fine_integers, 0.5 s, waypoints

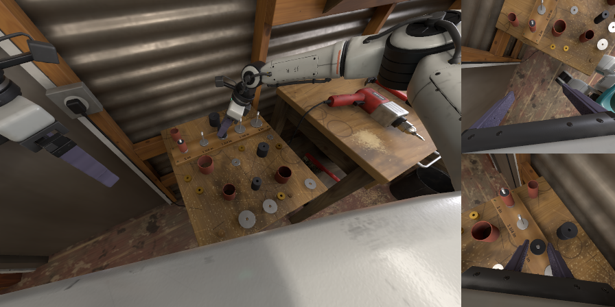R 586 -74 816, 17 37 -91, 91 -42 0, 48. L 370 250 989, 0 0 -100, -64 -77 0, 128. Base. Head -12 55. Camera 141 -15 1276, 56 -12 -82, -21 -98 0
58613,-7433,81591,-24205,-15428,-5154,4842,36987,25017,98920,-29501,10756,25,12800,0,0,0,-2095,9583

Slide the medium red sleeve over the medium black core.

55679,-6809,86591,-24201,-15371,-5114,5642,36984,25037,98984,-29525,10639,77,12800,-72,-5,4,-2113,9577
